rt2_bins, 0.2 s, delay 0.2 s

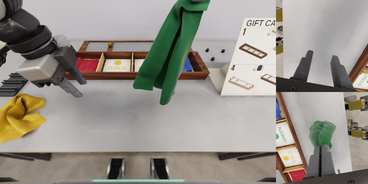R 328 -89 375, 0 0 -100, -100 -1 0, 2. L 317 168 172, 5 -17 -98, 100 1 5, 36. Base. Head 0 52. Camera 115 0 408, 61 0 -79, 0 -100 0

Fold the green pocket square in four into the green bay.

0 128 128 128 128 128 128 252 128 128 128 128 128 128 173 128 128 128 128 128
